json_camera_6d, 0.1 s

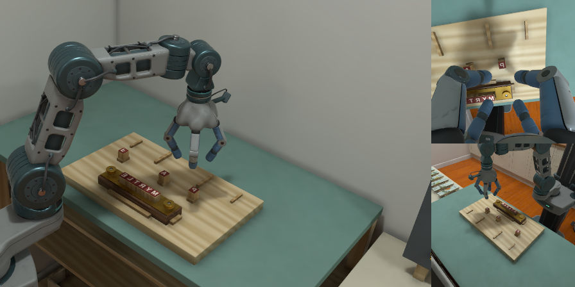R -55 26 1398, -9 84 53, -1 53 -85, 60, tips 0 -40 157, 39 0 158, 0 39 157, -39 0 158. Camera 956, 10 -84 -53
{"arm": {"position": [-0.055, 0.026, 1.398], "rotation": [0.995, 0.087, 0.038, -0.014, 0.530, -0.848], "gripper": 0.060, "thumb": [0.000, -0.040, 0.157], "index": [0.039, 0.000, 0.158], "middle": [0.000, 0.039, 0.157], "ring": [-0.039, 0.000, 0.158]}}

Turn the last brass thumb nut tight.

{"arm": {"position": [-0.040, 0.011, 1.410], "rotation": [0.995, 0.087, 0.038, -0.014, 0.532, -0.847], "gripper": 0.060, "thumb": [0.000, -0.040, 0.157], "index": [0.039, 0.000, 0.158], "middle": [0.000, 0.039, 0.158], "ring": [-0.039, 0.000, 0.158]}}
